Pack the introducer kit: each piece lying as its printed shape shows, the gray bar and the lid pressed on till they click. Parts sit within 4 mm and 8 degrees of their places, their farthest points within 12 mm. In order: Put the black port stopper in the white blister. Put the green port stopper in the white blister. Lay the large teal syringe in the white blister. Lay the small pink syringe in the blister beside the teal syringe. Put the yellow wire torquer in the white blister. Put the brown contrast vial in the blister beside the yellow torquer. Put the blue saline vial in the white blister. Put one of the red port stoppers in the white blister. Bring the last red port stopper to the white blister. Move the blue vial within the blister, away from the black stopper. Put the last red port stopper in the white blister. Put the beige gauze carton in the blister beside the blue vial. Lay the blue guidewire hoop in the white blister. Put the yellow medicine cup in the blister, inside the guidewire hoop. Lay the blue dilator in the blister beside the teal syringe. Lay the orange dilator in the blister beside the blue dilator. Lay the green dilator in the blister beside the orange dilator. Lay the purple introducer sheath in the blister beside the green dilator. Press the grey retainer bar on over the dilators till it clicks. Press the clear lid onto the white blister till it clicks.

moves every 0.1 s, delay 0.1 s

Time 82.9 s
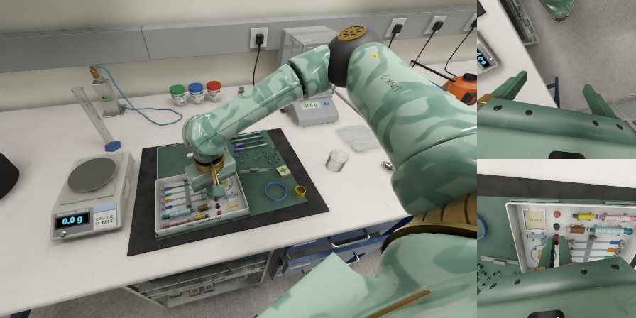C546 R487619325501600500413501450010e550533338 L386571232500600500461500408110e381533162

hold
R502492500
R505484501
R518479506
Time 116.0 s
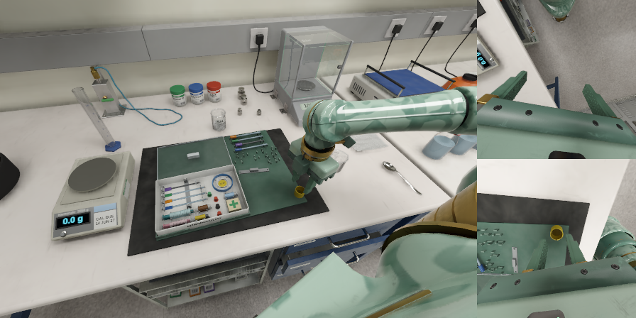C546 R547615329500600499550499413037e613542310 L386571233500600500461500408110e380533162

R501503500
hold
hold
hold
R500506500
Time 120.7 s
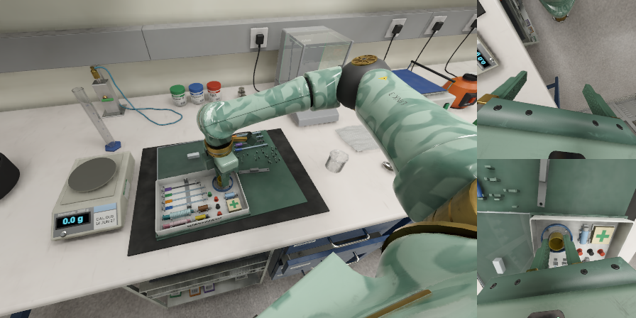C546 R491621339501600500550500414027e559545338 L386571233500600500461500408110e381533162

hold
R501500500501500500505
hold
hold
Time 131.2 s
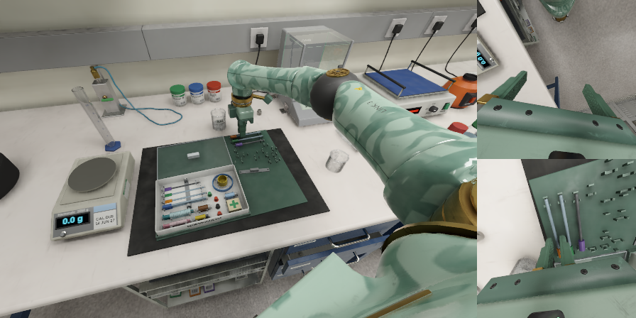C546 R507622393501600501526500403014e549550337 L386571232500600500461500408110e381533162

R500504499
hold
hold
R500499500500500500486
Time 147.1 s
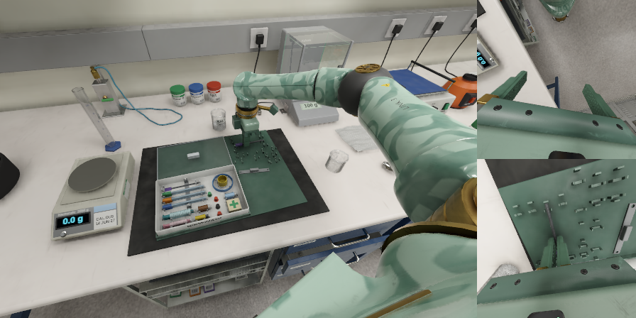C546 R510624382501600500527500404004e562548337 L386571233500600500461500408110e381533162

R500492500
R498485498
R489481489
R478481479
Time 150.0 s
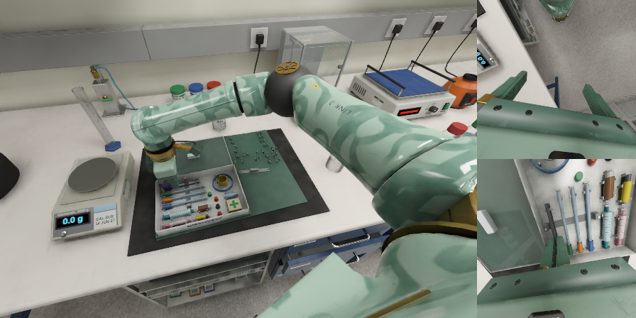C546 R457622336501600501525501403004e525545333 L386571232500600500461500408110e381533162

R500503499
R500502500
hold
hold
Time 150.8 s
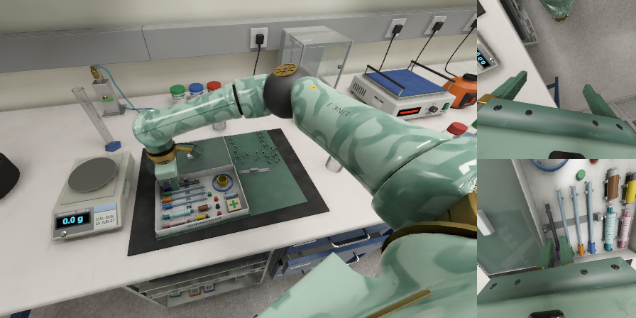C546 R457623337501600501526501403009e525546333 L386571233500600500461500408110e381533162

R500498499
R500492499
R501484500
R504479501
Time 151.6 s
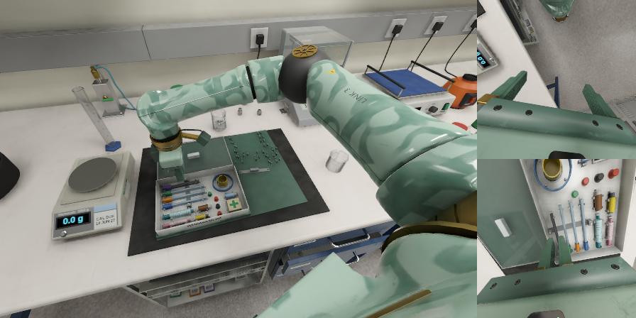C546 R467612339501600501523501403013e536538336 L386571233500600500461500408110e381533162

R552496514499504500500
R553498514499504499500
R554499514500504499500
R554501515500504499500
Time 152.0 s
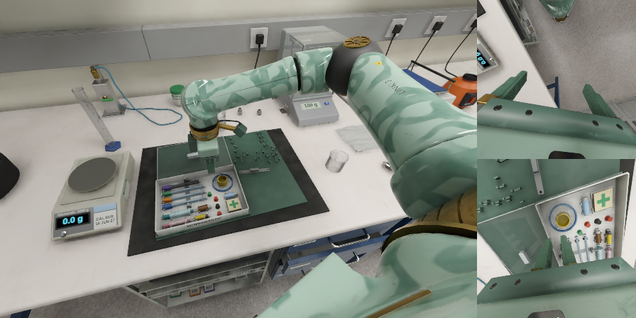C546 R486611344501600501518500402018e552537338 L386571233500600500461500408110e381533162

R553503515500504500500e549499493
R550506514500503500500
R545509512500503499500
R533513508
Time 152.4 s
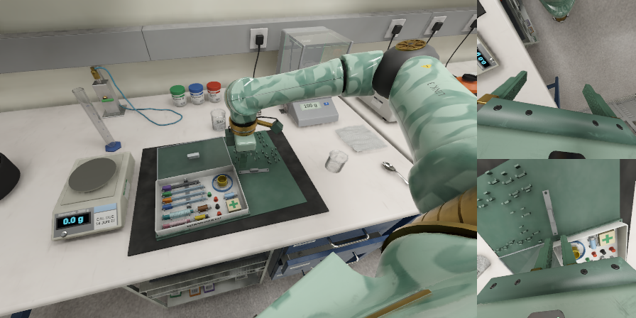C546 R511614351501600500513500401018e577539335 L386572233500600500461500408110e380533162

R519513505500501499500
R509509502500501500500
R503505500
R500502500
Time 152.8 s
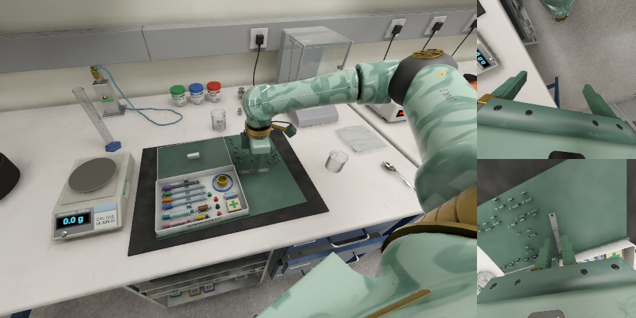C546 R516618352501600500511500401018e581540333 L386572233500600500461500408110e381533162

hold
hold
hold
R500506499
R500512499500500499500
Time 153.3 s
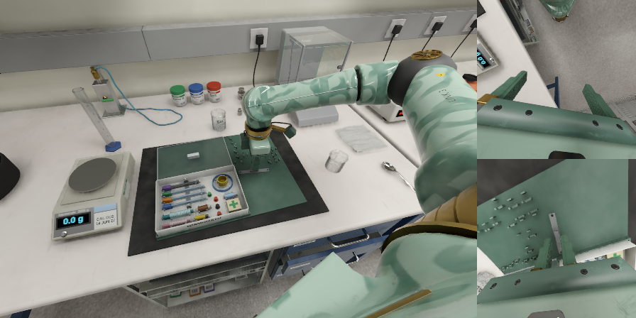C546 R516619352501600500511500401018e581541333 L386572233500600500461500408110e381533162

R500512499
R500508500
R500506500
R500504499
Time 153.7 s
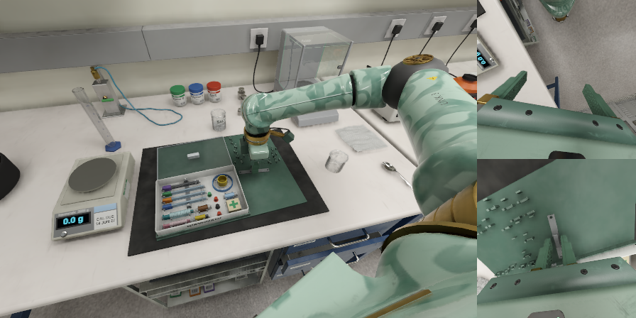C546 R516624352502600500511500401018e580543334 L386572233500600500461500408110e381533162

hold
hold
R500500500500500500482
hold
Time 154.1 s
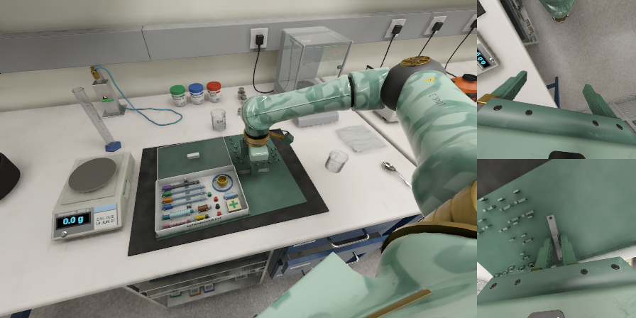C546 R516625352502600500511500401018e579543334 L386572233500600500461500408110e381533162

hold
hold
R501498500
R501491500
R499483499500501500500
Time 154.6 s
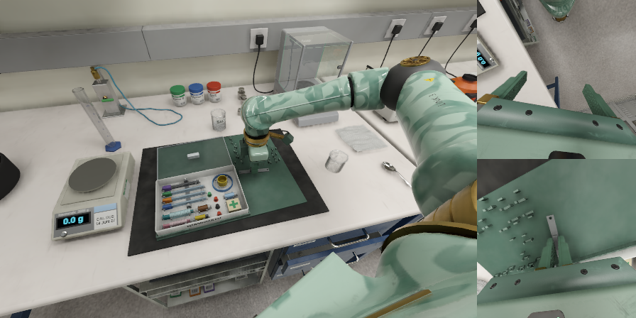C546 R516624352502600500511500401008e580543334 L386572233500600500461500408110e381533162

R494476496500505500500
R488472494500509500500
R483478492500514500500
R479486490500517500500
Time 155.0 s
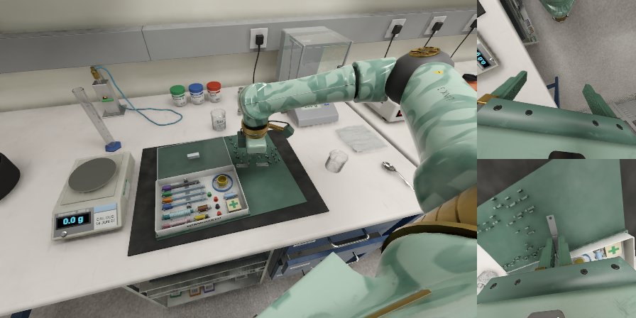C546 R512614350501600500501500400008e578538335 L386572233500600500461500408110e381533162

R478492489500518500500
R477495489500519500500e479489505
R477498489500519501500
R477499490500519501500
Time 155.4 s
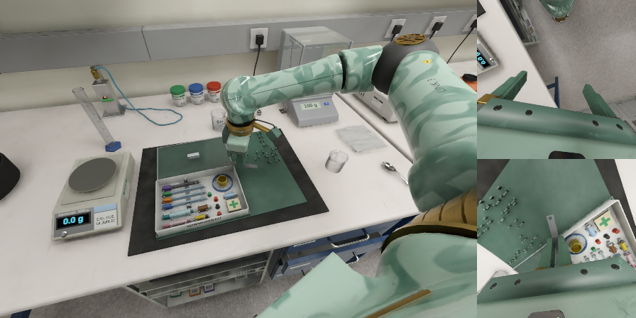C546 R502611346502600500473501404008e568534337 L386572233500600500461500408110e381533162

R478500490500519500500
R478499489500519500500
R477499489500518500500
R478500489500518500500
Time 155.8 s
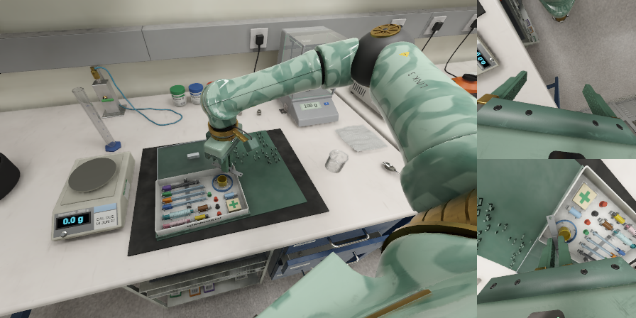C546 R492611341502600500447501415008e558532338 L386572233500600500461500408110e381533162

R478501489500519501500
R477501489500519501500
R477500489500519500500
R477500489500519500500
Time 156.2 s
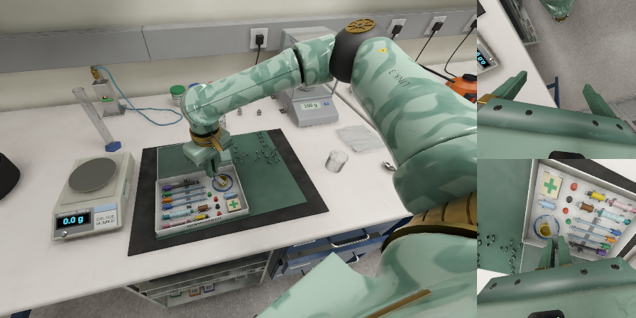C546 R483611338502600500428501431008e550531338 L386572233500600500461500408110e381533162

R478501489500518501500
R479502489500518501500
R479503490500518500500
R480503491501517500500
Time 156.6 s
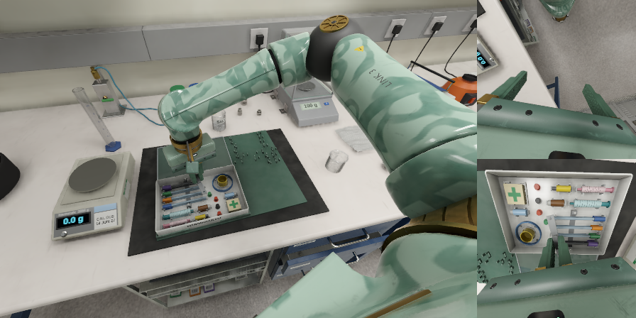C546 R473612333501600500411501454008e539530336 L386572233500600500461500408110e381533162

R484505492501513500500
R490506494500508501500
R496505497500504501500
R499504500
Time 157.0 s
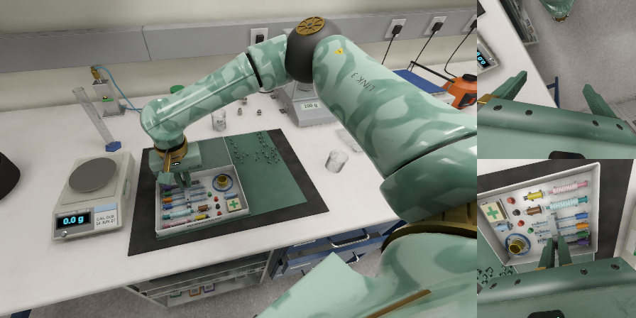C546 R466614330501600501404501474008e531530335 L386572233500600500461500408110e381533162

hold
R500501499
hold
R501500500
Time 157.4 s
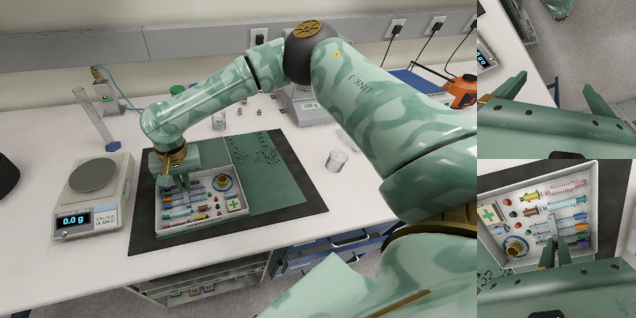C546 R466615330501600501403501474008e531531334 L386572233500600500461500408110e381533162

hold
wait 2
R501502500
R501505501
R500506502
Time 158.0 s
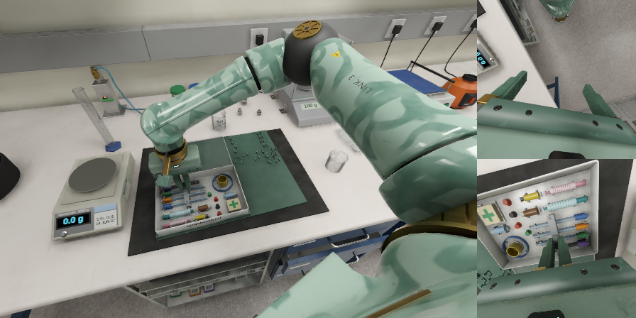C546 R466616330501600501403501474008e531531335 L386572233500600500461500408110e381533162

R499505503
R500504502
R501504500
R501504500
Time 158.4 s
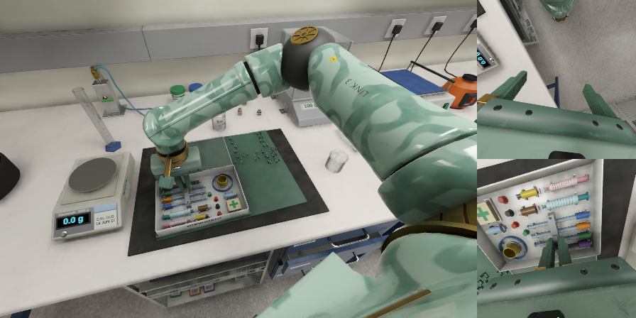C546 R466618331501600501403501474008e530533335 L386572233500600500461500408110e381533162

R500503500
R500502500
R500503500500500500500
hold
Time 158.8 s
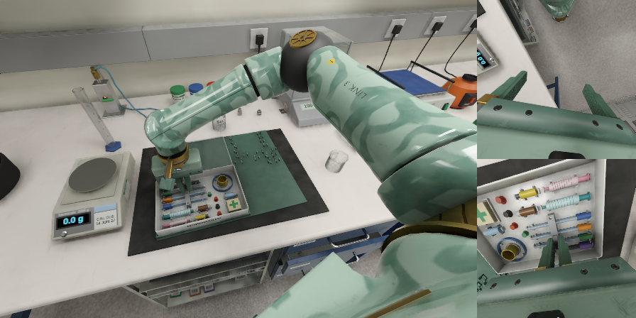C546 R466620331501600501403501474008e530534335 L386572233500600500461500408110e381533162

hold
R501502500
R501503500
R501505500
R501506500
R501507500
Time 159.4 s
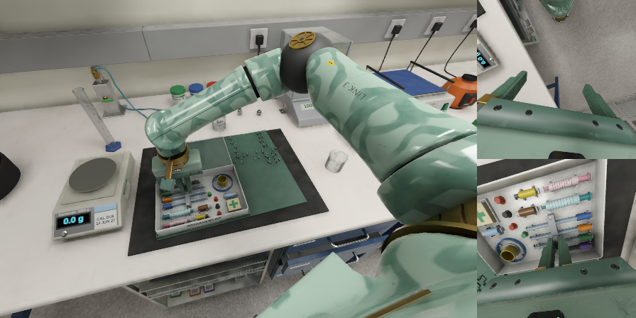C546 R466620332501600501403501474008e530534335 L386572233500600500461500408110e380533163

R501508500
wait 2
R501510500
R501512500
R501514500
R501516500
R501518500
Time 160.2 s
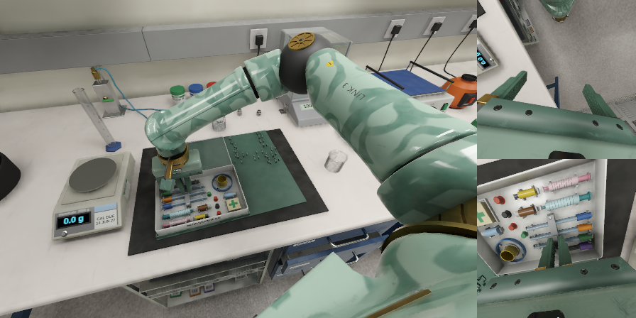C546 R465620332501600501403501474009e529535335 L386572233500600500461500408110e380533163

hold
R501518500 L499500502
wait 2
R501512500
R501507500499500499510
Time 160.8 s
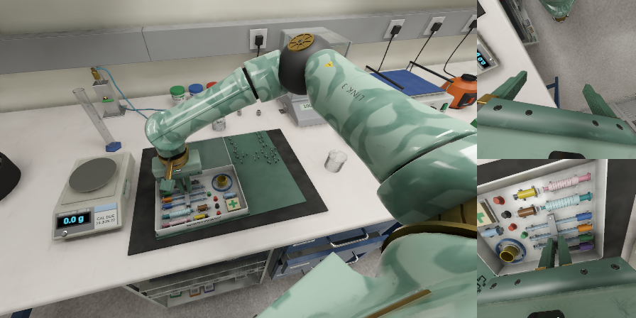C546 R465621332501600501403501474009e529535336 L386572233500600500461500408110e380534163

R501506500499500499505
hold
hold
R501501499
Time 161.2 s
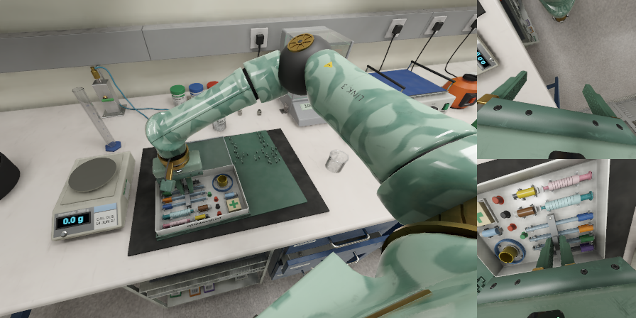C546 R466621331502600500403502474014e530535335 L386572233500600500461500408110e381533162

R500495500
R500488501500499500500
R500487503500495500500
R501490507500491500500
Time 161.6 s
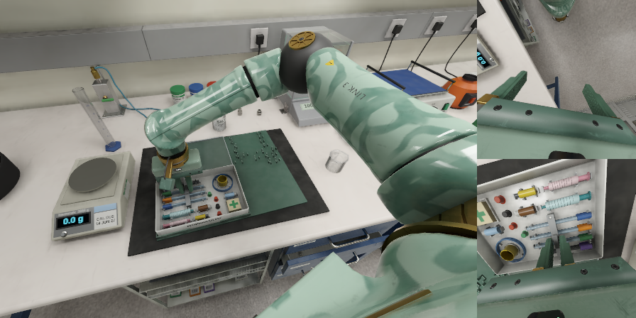C546 R466618331502600501404502472014e531533335 L386572233500600500461500408110e381533162

R500493511500486500500
R500496514500483500509
R500497515500481500500
R500498515500481500500
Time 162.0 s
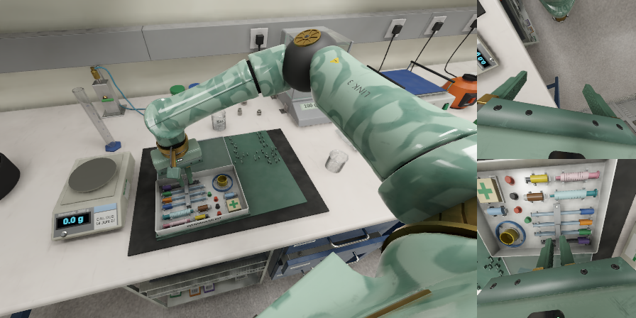C546 R466616337502600501412502452023e532535335 L386572233500600500461500408110e381533162

R500499515500481500500
R500499515500481500500
R500499515500481500500
R500499515500482501500
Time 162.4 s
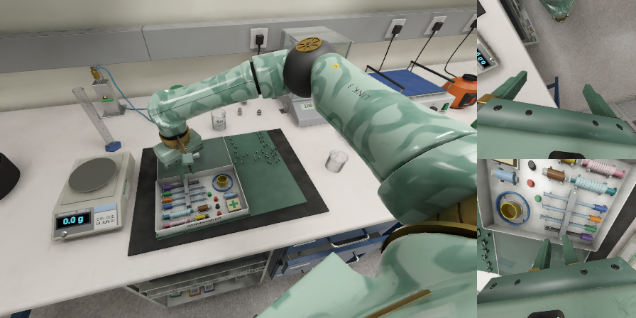C546 R466615343502600500430501428023e533538336 L386572233500600500461500408110e381533162

R500500515500482500500
R500500515500481500500
R500500515500481500500
R500500515500481500500
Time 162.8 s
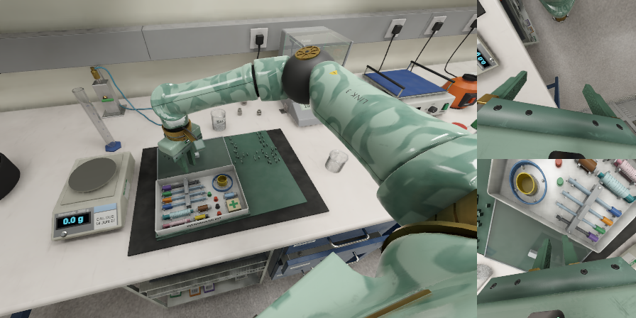C546 R466615350501600500453501412023e533541336 L386572233500600500461500408110e381533162

R500500514500481500500
R499500515500481501500
R500501515500481500500
R500501515501481500500
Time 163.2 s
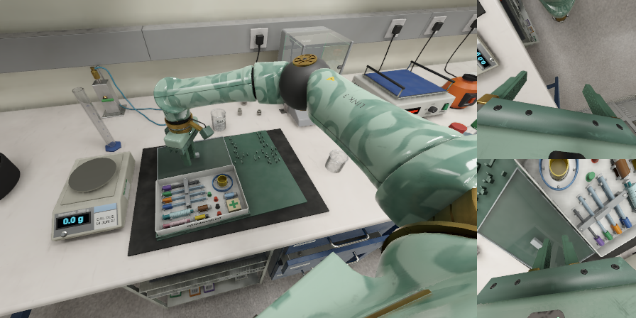C546 R466616357501600500480500402023e531545335 L386572233500600500461500408110e381533162

R500500515501481500500e495502499
R500501515500482500500
R500502514500482500500
R500503513500483500500
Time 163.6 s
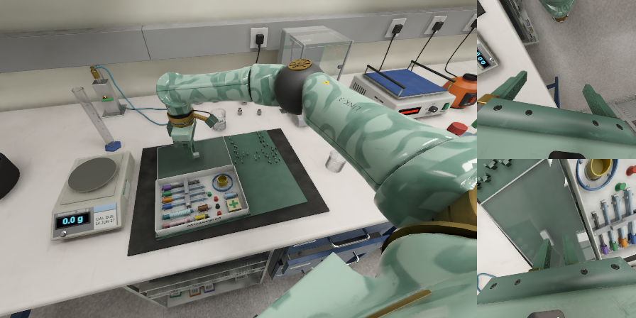C546 R466615363502600500508500400023e529546334 L386571232500600500461500408110e381533162

R500504510500487500500
R500504507500491501500
R500504503
R500503501501499500500
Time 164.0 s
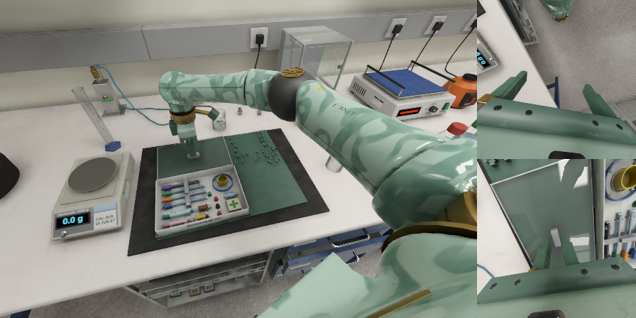C546 R466617367501600500526499404023e527548333 L386571232500600500461500408110e381533162

hold
hold
hold
R501500500
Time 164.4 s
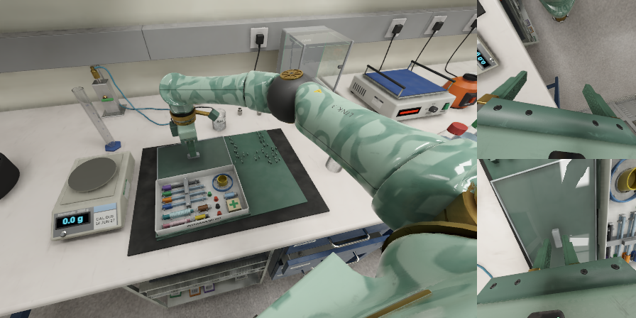C546 R466618367502600500526500404023e527549333 L386571232500600500461500408110e381533162

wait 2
R500505499
R500509498500500501500
R500509498
R500507499
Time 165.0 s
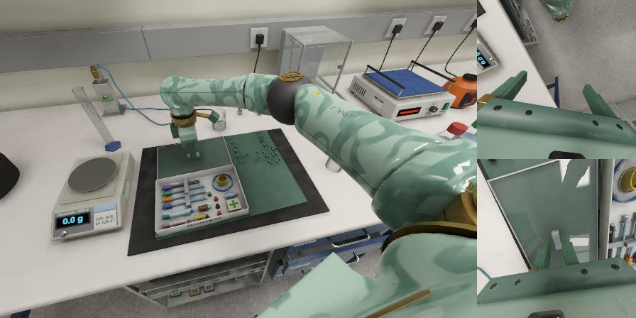C546 R466620367501600501527500404023e527550333 L386571232500600500461500408110e381533162

hold
hold
R500499500500500500478
hold
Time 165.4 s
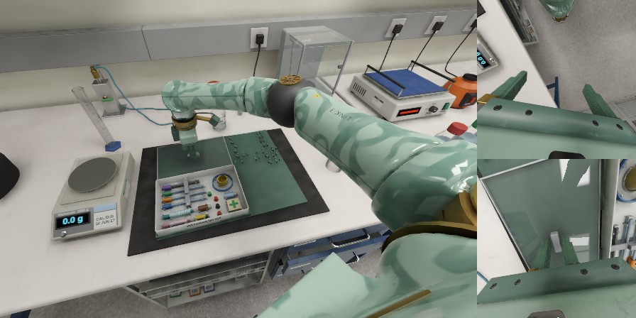C546 R465622367501600500527500404023e527551333 L386571232500600500461500408110e381533162

hold
hold
R501499500
R501493500
R500485500
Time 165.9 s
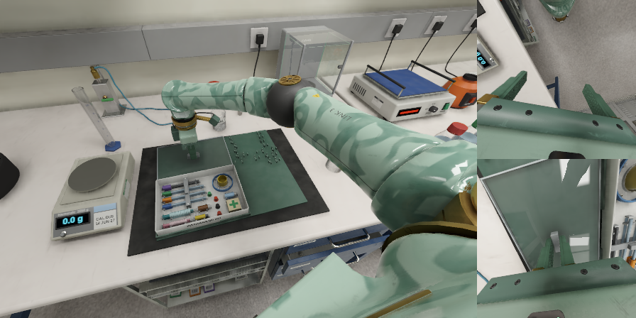C546 R466622367501600500527500404014e527550333 L386571232500600500461500408110e381533162

R500477499
R501474497
R504478487
R507484476e520484506
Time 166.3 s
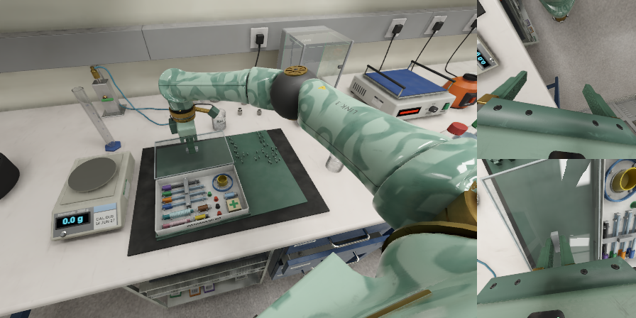C546 R466612366501600501526500404014e530545335 L386571232500600500461500408110e381533162

R510490464
R513494455
R515498451
R514499450
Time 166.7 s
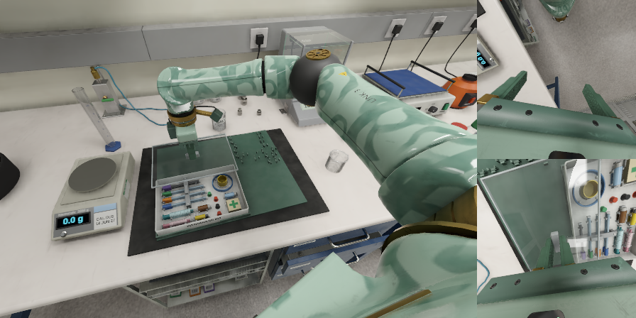C546 R469609352501600501526501404014e538541337 L386572233500600500461500408110e381533162

R513500453
R512501457
R510502467
R507503477
